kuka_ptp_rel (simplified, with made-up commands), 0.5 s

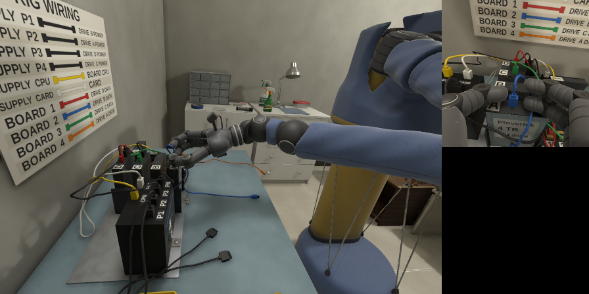R joints 73 7 109 123 -3 -47 13, 280 -991 975, 5 -95 -32, -100 -6 4, 23, tips 0 -23 159, 15 21 160, -15 24 161. Torso joints 684. Base. Camera 787 -902 1231, -91 9 -41, 7 100 7

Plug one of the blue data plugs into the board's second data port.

PTP_REL {A1 0.82, A2 -1.99, A3 0.44, A4 3.20, A5 -0.83, A6 -1.03, A7 0.43}
GRIP(22.1)
SET_middle({middle_x 0.0, middle_y -2.7, middle_z 0.5})
